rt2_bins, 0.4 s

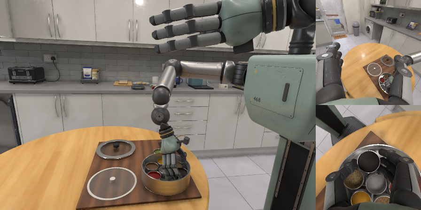R 425 -63 815, -31 35 -88, 75 66 0, 54, tips 0 -36 145, 23 33 146, 0 36 147, -23 31 146. L 538 158 1287, 77 -60 -23, -61 -79 0, 126, tips 0 76 145, 23 -74 147, 0 -74 147, -23 -74 147. Base. Camera 650 519 1249, -20 -94 -26, -98 20 3

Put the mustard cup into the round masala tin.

0 127 128 121 128 128 128 177 128 128 128 128 128 128 128 128 128 128 128 128 128 128 128 128 128 128 0 128 128 128 128 128 128 128 128 128 128 128 128 128 128 128
